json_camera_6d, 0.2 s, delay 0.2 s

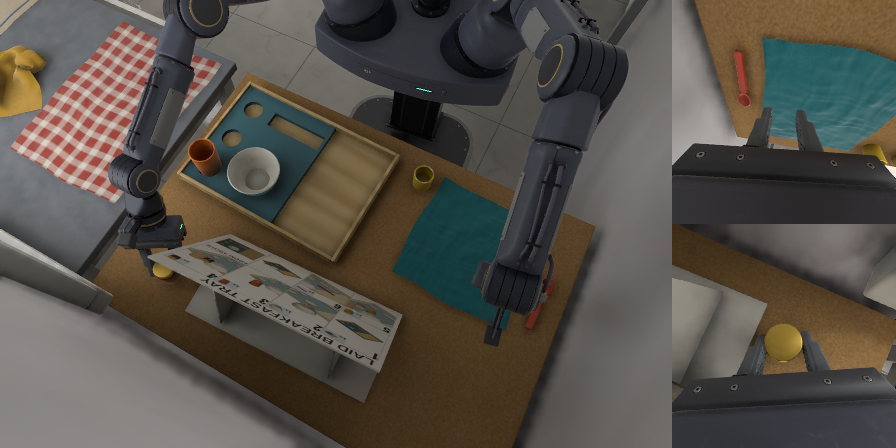R -351 93 994, 4 80 59, -100 4 2, 42. L 323 115 922, 29 10 95, -88 -37 31, 30. Base. Camera 1792, -3 -37 -93
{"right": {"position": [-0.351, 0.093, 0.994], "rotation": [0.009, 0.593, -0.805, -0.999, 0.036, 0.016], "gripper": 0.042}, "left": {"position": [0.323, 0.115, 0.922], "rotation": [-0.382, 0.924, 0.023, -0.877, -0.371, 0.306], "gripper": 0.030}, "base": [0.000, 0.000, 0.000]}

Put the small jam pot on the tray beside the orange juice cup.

{"right": {"position": [-0.407, 0.027, 0.983], "rotation": [-0.019, 0.594, -0.804, -0.999, 0.014, 0.034], "gripper": 0.035}, "left": {"position": [0.322, 0.115, 0.922], "rotation": [-0.382, 0.924, 0.023, -0.877, -0.370, 0.306], "gripper": 0.030}, "base": [0.000, 0.000, 0.000]}
